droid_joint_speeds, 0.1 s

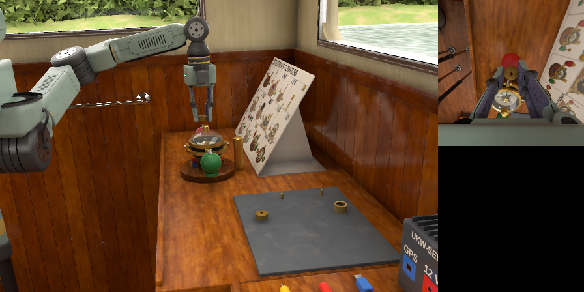R joints -77 108 77 88 72 102 -105, 682 265 958, 0 0 -100, 100 0 0, 25. Torso joints 578. Base. Camera 437 -937 1266, 22 92 -32, 97 -25 -4

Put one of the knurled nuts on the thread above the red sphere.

[-0.02, -0.03, 0.02, 0.05, 0.02, -0.03, -0.02, 0.87, 0.000, 0.000, 0.000, 0.00]
